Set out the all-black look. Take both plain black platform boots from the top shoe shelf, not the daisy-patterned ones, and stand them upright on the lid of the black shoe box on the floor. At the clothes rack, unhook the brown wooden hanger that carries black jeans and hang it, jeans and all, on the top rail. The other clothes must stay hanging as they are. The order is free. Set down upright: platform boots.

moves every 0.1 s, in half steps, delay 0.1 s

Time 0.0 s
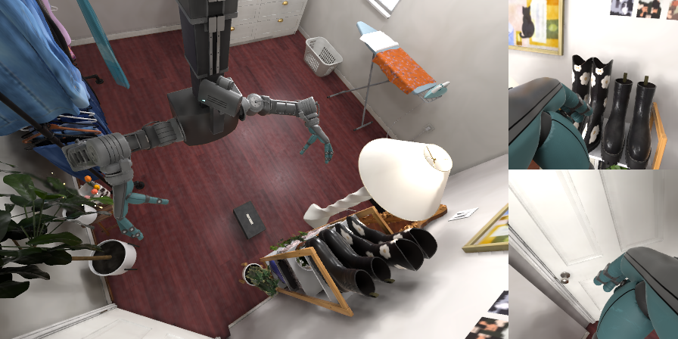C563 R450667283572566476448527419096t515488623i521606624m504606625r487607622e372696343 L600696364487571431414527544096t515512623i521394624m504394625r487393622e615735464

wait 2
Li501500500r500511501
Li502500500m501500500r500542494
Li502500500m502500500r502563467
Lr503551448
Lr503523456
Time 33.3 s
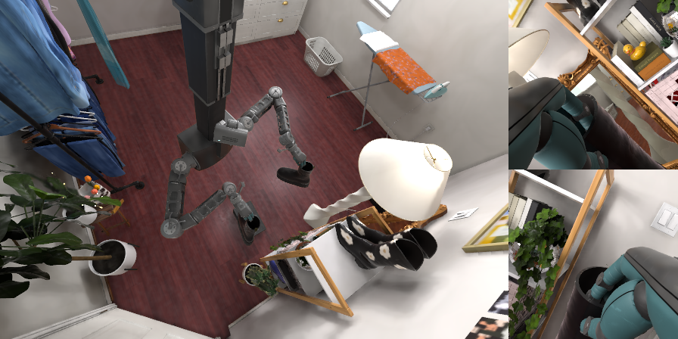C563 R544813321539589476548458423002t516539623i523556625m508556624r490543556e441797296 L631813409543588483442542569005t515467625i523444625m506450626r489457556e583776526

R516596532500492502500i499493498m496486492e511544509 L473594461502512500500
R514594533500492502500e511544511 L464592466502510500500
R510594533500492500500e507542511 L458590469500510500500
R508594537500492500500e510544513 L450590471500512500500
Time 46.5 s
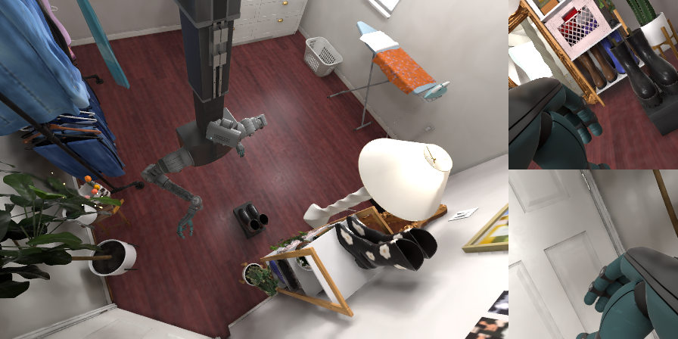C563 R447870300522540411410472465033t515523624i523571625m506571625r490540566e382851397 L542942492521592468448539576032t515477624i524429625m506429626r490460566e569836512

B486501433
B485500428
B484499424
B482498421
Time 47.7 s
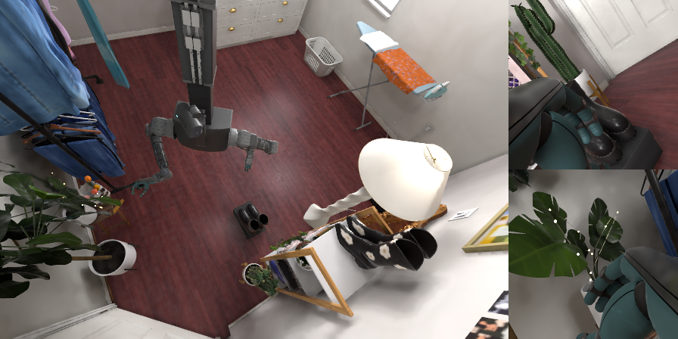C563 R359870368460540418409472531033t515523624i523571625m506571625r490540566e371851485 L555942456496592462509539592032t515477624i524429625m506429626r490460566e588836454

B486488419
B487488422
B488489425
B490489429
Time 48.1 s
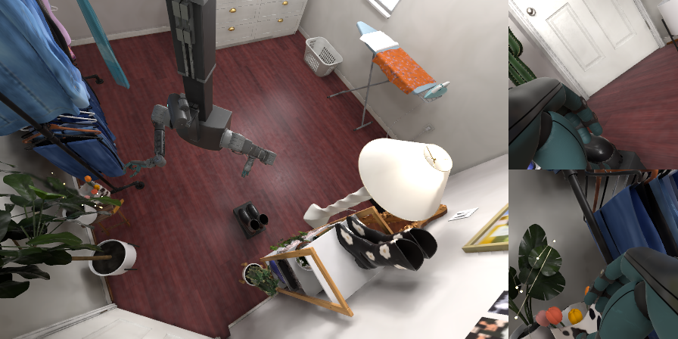C563 R340870399443540428418472549033t515523624i523571625m506571625r490540566e378851513 L550942443488592463529539588032t515477624i524429625m506429626r490460566e581836431

B492489434
B493490439
B494491445
B496492450
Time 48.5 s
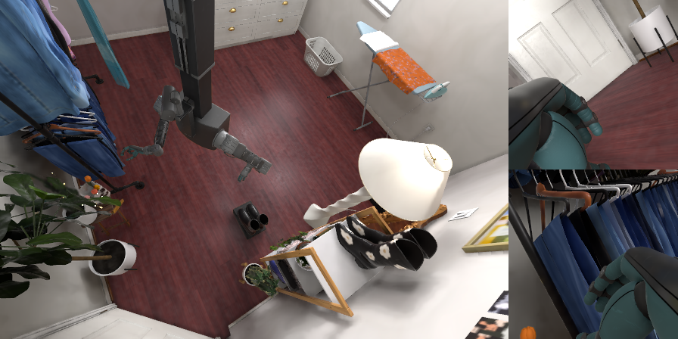C563 R327870435428540443431472567033t515523624i523571625m506571625r490540566e387851534 L541942430480592467548538579032t515477624i524429625m506429626r490460566e571836413

B497493456
B497494463
B497495470
B498496477
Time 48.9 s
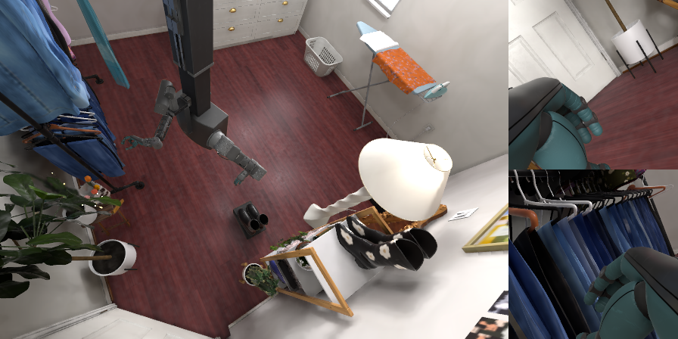C563 R322870456421540453441472575033t515523624i523571625m506571625r490540566e396851546 L534942422476592470558538572032t515477624i524429625m506429626r490460566e561836402

B499497483
B500498491
L500500498
hold
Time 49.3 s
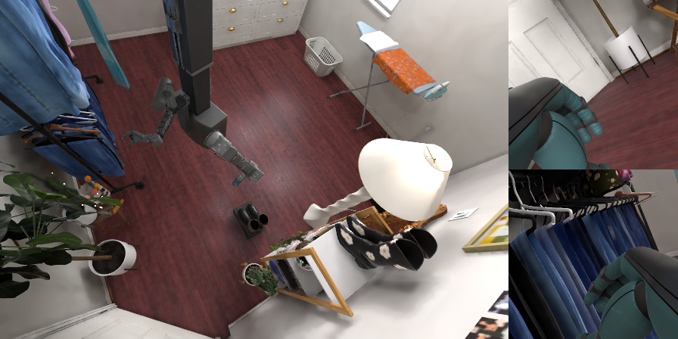C563 R321870464419540457445472578033t515523624i523571625m506571625r490540566e399851551 L531942419474592471562538569032t515477624i524429625m506429626r490460566e557836398

hold
hold
hold
hold
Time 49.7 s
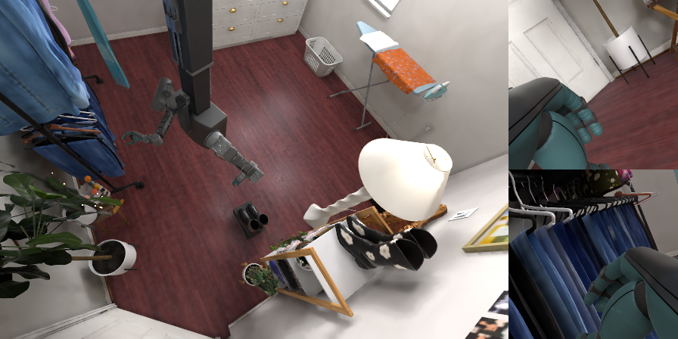C563 R321870464419540457445472578033t515523624i523571625m506571625r490540566e399851550 L532942419474592471562538569032t515477624i524429625m506429626r490460566e557836398

R500498500 L500498500
R500492500e500492500 L500492500e500492500
R500484500e500482500 L502484500e500482500
R500474500e500472500 L500474500e500474500
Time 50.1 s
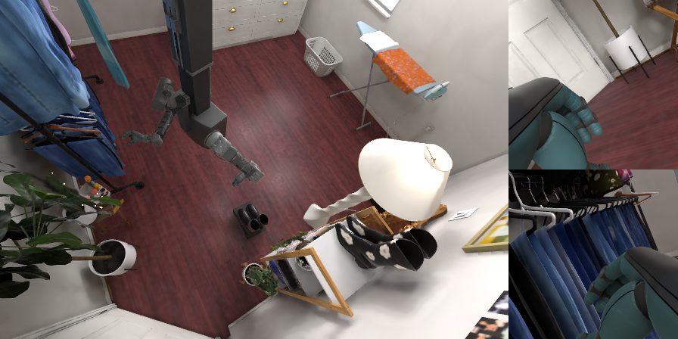C563 R321869464419540457445472578033t515523624i523571625m506571625r490540566e399851550 L531942419474592471561539569032t515477624i524429625m506429626r490460566e557835398

R500466500e500464500 L498466500e500466500
R500456500e500458500 L500456500e500458498
R500450500e500456500 L500450500e502452496
R500448500e500456500 L500448500e504452496
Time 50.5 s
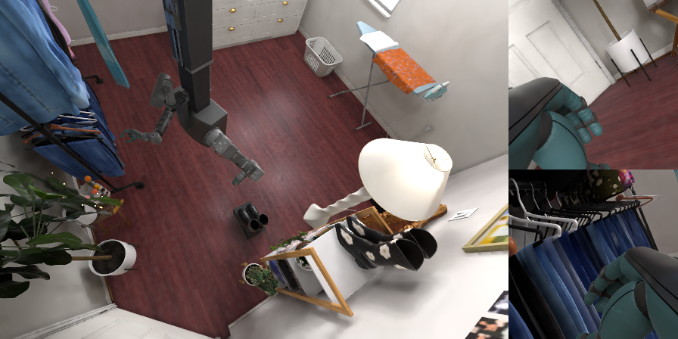C563 R321862464419540457445472578033t515523624i523571625m506571625r490540566e399844550 L531934419474592471562538569032t515477624i524429625m506429626r490460566e557828398

R500452500e500458500 L500452500e504452498
R500456500e500458500 L502456500e502456500
R500458500e500458500 L500458500e500458500
R500460500e500458500 L500460500e498460500
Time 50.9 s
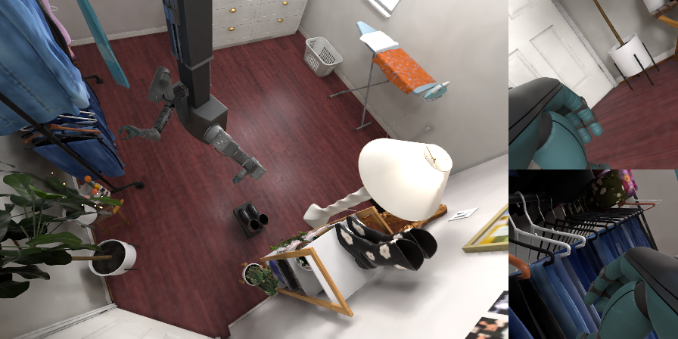C563 R321851464419540457445472578033t515523624i523571625m506571625r490540566e399834551 L531924419474592471562538569032t515477624i524429625m506429626r490460566e558818397

R500460500e500458500 L500460500e500458500
R500460500e500458500 L500460500e500460500
R500458500e500458500 L500458500e500458500
R500460500e500458500 L500458500e500458500
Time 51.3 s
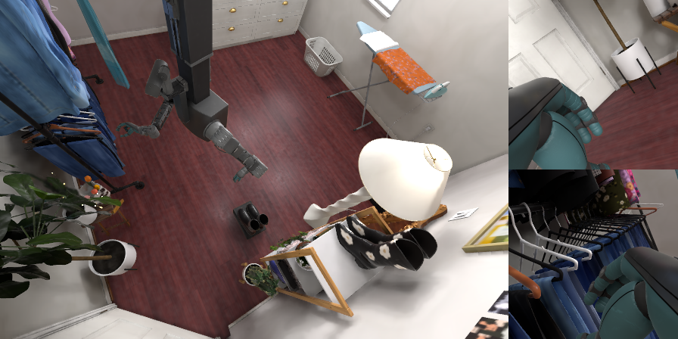C563 R321842464419540457445472578033t515523624i523571625m506571625r490540566e399825551 L531915419474592471562538569032t515477624i524429625m506429626r490460566e558809397

R500458500e500458500 L500456500e500456500
R500458500e500458500 L500460500e500458500
R500460500e500458500 L500462500e498460502
R500460500e500458500 L500460500e500460500
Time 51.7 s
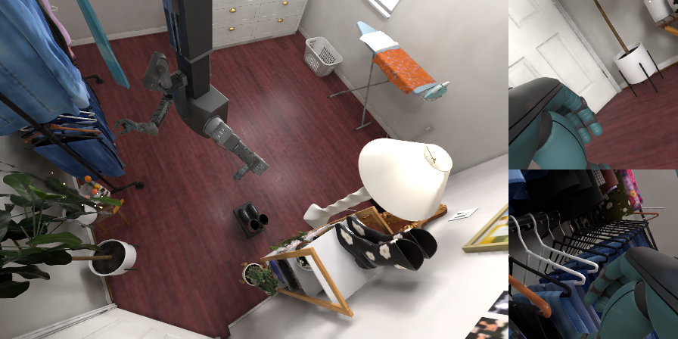C563 R321833464419540457445472578033t515523624i523571625m506571625r490540566e399816551 L531906419474592471562538569032t515477624i524429625m506429626r490460566e558800397

R500458500e500458500 L500456500e500458498
R500456500e500458500 L500456500e500456498
R500458500e500458500 L500458498e500458500
R500460500e500458500 L500460500e500458502
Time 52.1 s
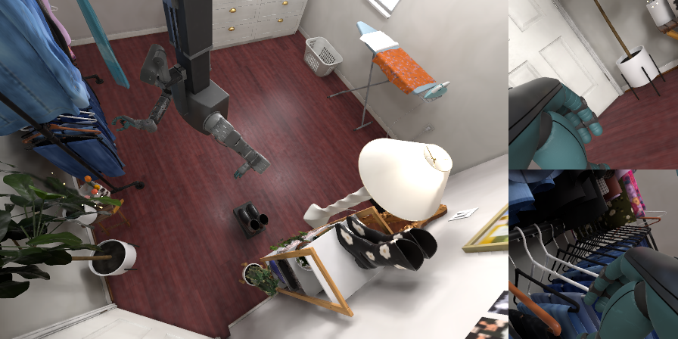C563 R321824464419540457445472578033t515523624i523571625m506571625r490540566e399807551 L531897419474592471562538569032t515477624i524429625m506429626r490460566e557791397

R500460500e500458500 L500460500e500458502
R500456500e500458500 L500458500e500458500
R500456500e500458500 L500458500e500458500
R500460500e500458500 L500458500e500458500
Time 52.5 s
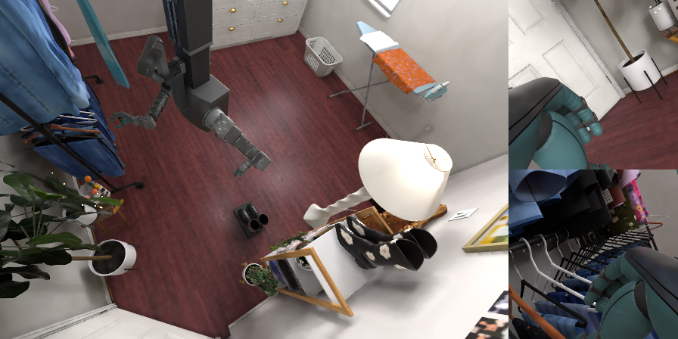C563 R321816464419540457445472578033t515523624i523571625m506571625r490540566e399798551 L531888419474592471562538569032t515477624i524429625m506429626r490460566e558782397

R500462500e500458500 L500462500e498460502
R500468500e500458498 L500468500e496464504
R500476500e500466498 L500476500e497472506
R500486500e500480498 L500486500e498484502
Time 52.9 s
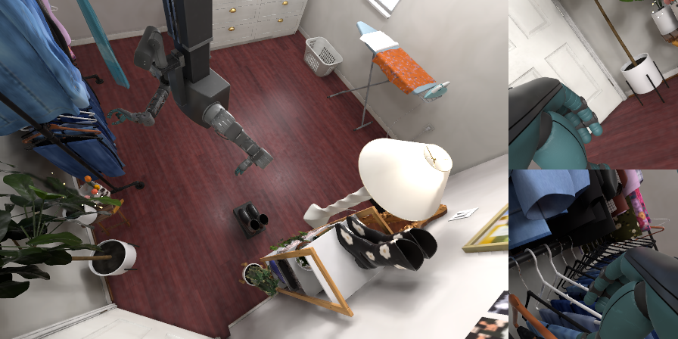C563 R321807464419540457445472578033t515523624i523571625m506571625r490540566e399789551 L531880419474592471562539569032t515477624i524429625m506429626r490460566e557774397

L500494500
hold
L500498500
hold
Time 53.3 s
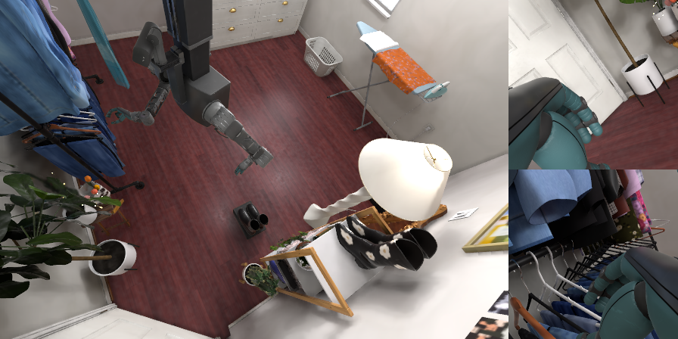C563 R321806464419540457445472578033t515523624i523571625m506571625r490540566e399787550 L531878419474592471561539569032t515477624i524429625m506429626r490460566e557772398

R500498500
R494498499500502500500
R477498493496506498500
R456500485493512495500
R433500475489518491500
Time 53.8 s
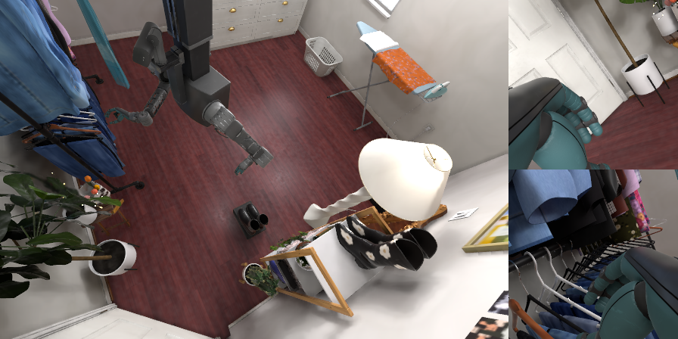C563 R318806463418540459447474581033t515523624i523571625m506571625r490540566e399788549 L532878419474592471562538569032t515477624i524429625m506429626r490460566e557772398

R416498471487522489500e469540419
R410498468485522490500e458536410
R408498470487524489500e455530406
R408498472487522489500e453524405
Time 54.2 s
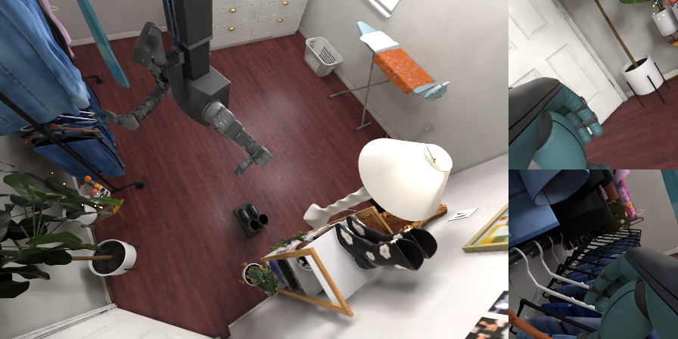C563 R300806457415542468459486590033t515523624i523571625m506571625r490540566e393796533 L531878419474592471562539569032t515477624i524429625m506429626r490460566e557771398

R410498470489520491500e452512411
R414498473491516493500e451504423
R421498475493510495500e451496437
R423498479
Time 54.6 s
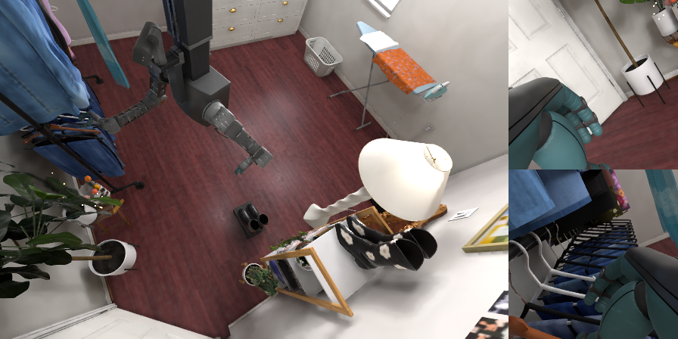C563 R281806452414545476471495595033t515523624i523571625m506571625r490540566e382799513 L531878419474592471561539569032t515477624i524429625m506429626r490460566e557771398

R429498480
R444500484500500500500
R462500488
R481500496
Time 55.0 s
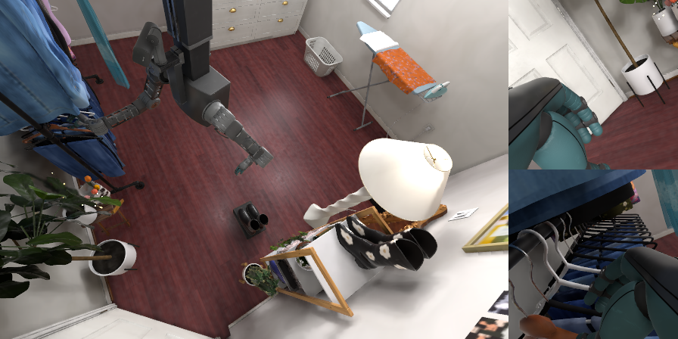C563 R268806448414546476472496596033t515523624i523571625m506571625r490540566e373797504 L531878419474592471561539569032t515477624i524429625m506429626r490460566e557772398

hold
hold
hold
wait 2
R502500498
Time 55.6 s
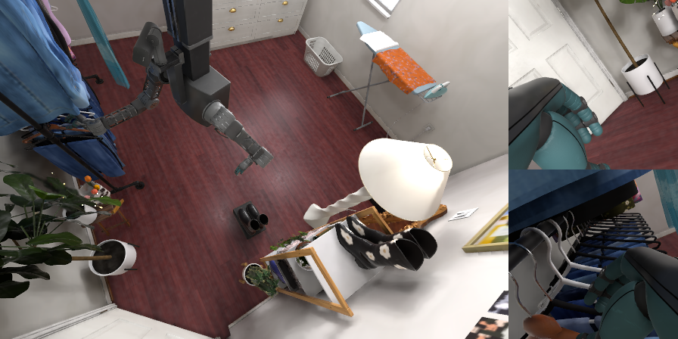C563 R266806447414546476472496596033t515523624i523571625m506571625r490540566e372797503 L531878419474592471562539569032t515477624i524429625m506429626r490460566e557772398

hold
R500498498
hold
hold
